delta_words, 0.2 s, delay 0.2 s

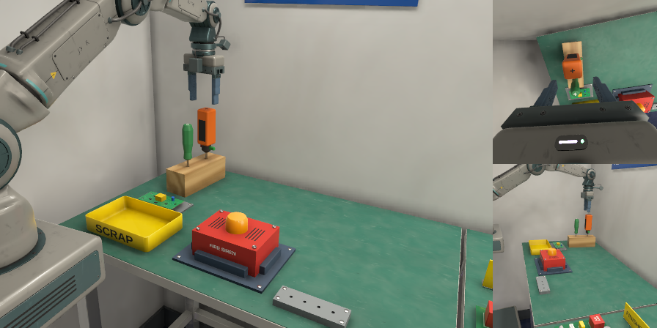R -114 225 1121, 0 100 1, 83 0 -55, 70. Base. Camera 486, 1 35 94, 100 -4 0

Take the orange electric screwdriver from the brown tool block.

R right 5 down 60 away 16 ccw 1 B500500500
